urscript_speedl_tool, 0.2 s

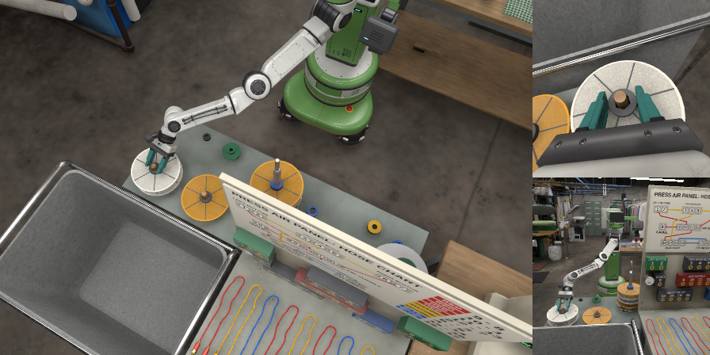R -468 1452 626, -45 62 -65, -82 0 57, 49. Base. Camera 1548, -1 93 37, 100 1 0

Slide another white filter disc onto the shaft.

speedl(in_tool([0.121, -0.005, -0.098, 0.00, 0.00, 0.00]), a=5)
rq_move(149)
set_base([0.000, 0.000, 0.00])
